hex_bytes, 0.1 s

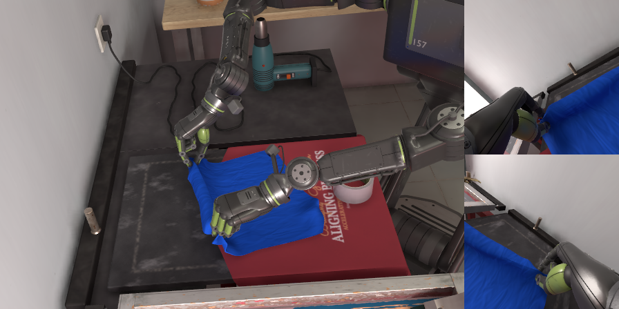R -169 875 964, -7 97 -23, -96 -13 -27, 0, tips 13 39 123, 16 56 125, 7 45 63, -10 43 56, -22 41 51. L -102 871 732, -45 88 -12, 84 47 26, 0, tips 16 -34 124, 18 -52 126, 7 -45 63, -10 -43 56, -22 -42 51. Camera 946, -6 66 74, 100 8 0

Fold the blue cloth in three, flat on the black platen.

7F87D483A7B27FF7E3FFF8008008008008008008008008008008008008008008007F58428377FC80B7FBFFF800800800800800800800800800800800800800800800
